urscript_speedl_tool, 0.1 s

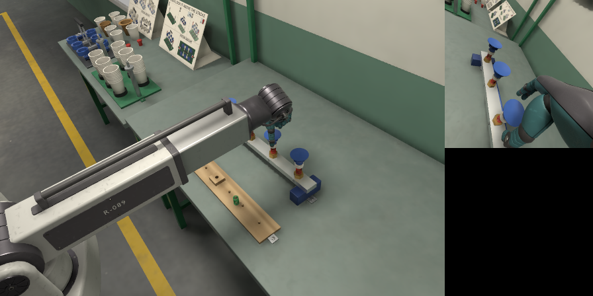R 65 700 777, -1 100 0, 19 0 98, 74, tips 15 1 122, 23 90 123, 6 90 123, -8 29 74, -18 31 66. Base. Camera 862, -9 69 72, 99 13 0

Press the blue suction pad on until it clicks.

speedl(in_tool([0.011, -0.007, -0.121, 0.00, 0.00, 0.00]), a=5)
rq_move(37)
set_thumb([0.000, 0.000, 0.000])
set_index([0.000, 0.000, 0.000])
set_middle([0.000, 0.000, 0.000])
set_ring([0.002, 0.005, 0.010])
set_little([0.000, 0.001, 0.011])
set_base([0.000, 0.000, 0.00])
